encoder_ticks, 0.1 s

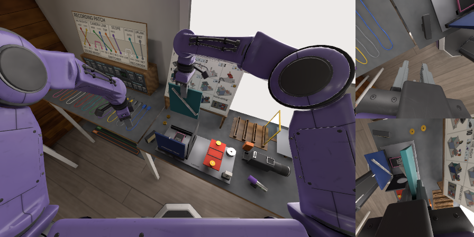R joints 129 -2 40 61 -3 -91 -2, 584 -31 1135, 0 -1 -100, 91 -42 0, 12. L joints 141 -2 -1 99 15 -49 -54, 520 250 1002, -1 1 -100, -91 -43 0, 29. Torso joints 820. Base. Head 0 52. Camera 125 2 1530, 62 0 -78, 0 -100 0
3511,2023,2500,2742,2016,1009,2029,12,3649,2029,2033,3174,2223,1491,1435,29,820,0,0,2048,2048,2634

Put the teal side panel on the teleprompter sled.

3455,2019,2479,2786,1943,1131,2006,0,3649,2029,2033,3175,2223,1492,1434,29,821,0,0,2048,2048,2634
